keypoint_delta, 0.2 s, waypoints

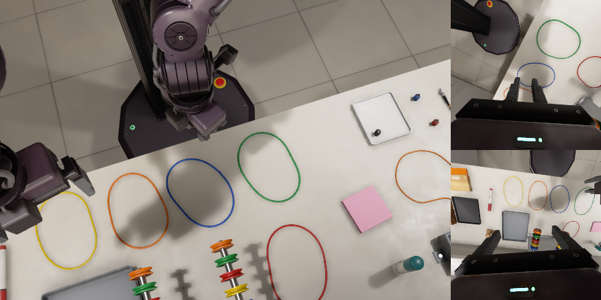R -238 553 131, 0 100 0, 87 0 50, 110. L -59 745 327, 0 100 0, 69 0 -73, 24. Camera 915, -1 93 36, 100 1 0

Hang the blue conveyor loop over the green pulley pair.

R500500500 L491529499492500497502499505
